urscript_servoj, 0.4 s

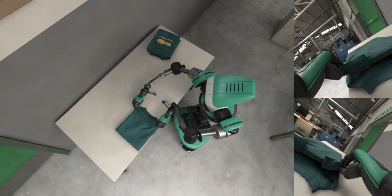R joints 49 56 -43 88 122 -23 -57, 653 -212 855, 45 45 -77, 62 46 63, 1, tips 16 40 123, 23 57 126, 3 57 126, -13 49 122, -28 51 109. L joints 107 -2 -120 99 37 -115 140, 524 -10 853, 57 28 -77, -62 -47 -63, 0, tips 13 -38 125, 17 -53 126, 3 -51 125, -12 -46 122, -28 -49 109. Torso joints 181. Base. Camera 718 290 2248, -12 -38 -92, -96 29 0
servoj([0.8543, 0.9739, -0.7550, 1.5344, 2.1295, -0.4079, -0.9969]) # right
rq_move(251) # right
set_thumb([0.016, 0.040, 0.123]) # right
set_index([0.023, 0.057, 0.126]) # right
set_middle([0.003, 0.057, 0.126]) # right
set_ring([-0.013, 0.049, 0.122]) # right
set_little([-0.028, 0.051, 0.109]) # right
servoj([1.8700, -0.0415, -2.0958, 1.7318, 0.6442, -2.0098, 2.4412]) # left
rq_move(255) # left
set_thumb([0.013, -0.038, 0.125]) # left
set_index([0.017, -0.053, 0.126]) # left
set_middle([0.003, -0.051, 0.125]) # left
set_ring([-0.012, -0.046, 0.122]) # left
set_little([-0.028, -0.049, 0.109]) # left
set_torso([0.181])
set_base([0.000, 0.000, 0.0000])

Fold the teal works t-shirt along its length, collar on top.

servoj([0.8337, 0.9619, -0.7437, 1.5203, 2.1402, -0.4120, -1.0272]) # right
rq_move(255) # right
set_thumb([0.017, 0.059, 0.116]) # right
set_index([0.021, 0.043, 0.121]) # right
set_middle([0.005, 0.049, 0.122]) # right
servoj([1.8345, -0.0355, -2.0904, 1.7195, 0.6174, -2.0073, 2.4374]) # left
set_thumb([0.018, -0.064, 0.115]) # left
set_index([0.019, -0.036, 0.119]) # left
set_middle([0.004, -0.044, 0.122]) # left
set_little([-0.028, -0.050, 0.109]) # left
set_torso([0.182])
set_base([0.000, 0.000, -0.0001])
